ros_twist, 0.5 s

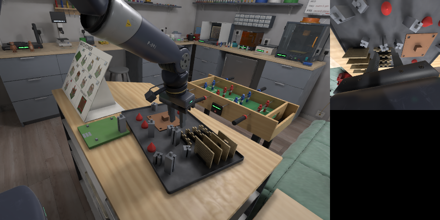R 594 79 106, 21 2 -98, -13 99 0, 35. Base. Camera 238 -267 429, 56 66 -50, 78 -62 6

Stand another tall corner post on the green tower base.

twist: {linear: {x: 0.000, y: -0.001, z: -0.057}, angular: {x: 0.00, y: 0.00, z: 0.00}}
gripper: {position: 0.035}
cmd_vel: {linear: {x: 0.000, y: 0.000}, angular: {z: 0.000}}
